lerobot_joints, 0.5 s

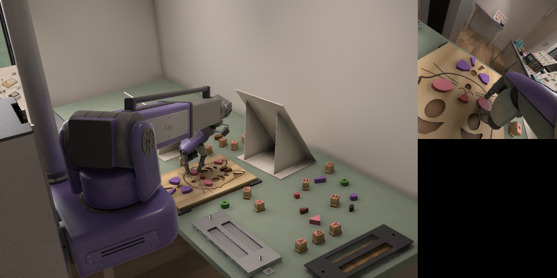R joints -44 73 247 30 -98 -130, 429 489 34, -4 1 -100, -99 14 4, 7, tips 14 28 122, 15 66 123, 7 33 70, -8 29 65, -17 31 57. Torso joints 702. Base. Camera -182 -1002 883, 38 83 -42, 89 -45 -9
{"j1.pos": -44.2, "j2.pos": 73.1, "j3.pos": 247.0, "j4.pos": 30.4, "j5.pos": -98.3, "j6.pos": -130.2, "grip.pos": 7, "thumb_x.pos": 14.5, "thumb_y.pos": 27.7, "thumb_z.pos": 121.6, "index_x.pos": 15.4, "index_y.pos": 66.2, "index_z.pos": 122.5, "middle_x.pos": 7.2, "middle_y.pos": 32.8, "middle_z.pos": 70.0, "ring_x.pos": -7.6, "ring_y.pos": 28.6, "ring_z.pos": 64.9, "little_x.pos": -16.9, "little_y.pos": 30.7, "little_z.pos": 56.6, "t1.pos": 702.3, "forward.pos": 0.0, "left.pos": 0.0, "turn_left.pos": 0.0}

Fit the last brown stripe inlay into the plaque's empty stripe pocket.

{"j1.pos": -40.3, "j2.pos": 76.2, "j3.pos": 213.0, "j4.pos": 30.9, "j5.pos": -100.6, "j6.pos": -127.9, "grip.pos": 18, "thumb_x.pos": 15.5, "thumb_y.pos": 21.1, "thumb_z.pos": 121.6, "index_x.pos": 15.4, "index_y.pos": 71.8, "index_z.pos": 122.8, "middle_x.pos": 6.1, "middle_y.pos": 34.5, "middle_z.pos": 82.6, "ring_x.pos": -8.6, "ring_y.pos": 30.5, "ring_z.pos": 74.7, "little_x.pos": -17.6, "little_y.pos": 31.2, "little_z.pos": 66.3, "t1.pos": 702.3, "forward.pos": 0.0, "left.pos": 0.0, "turn_left.pos": 0.0}
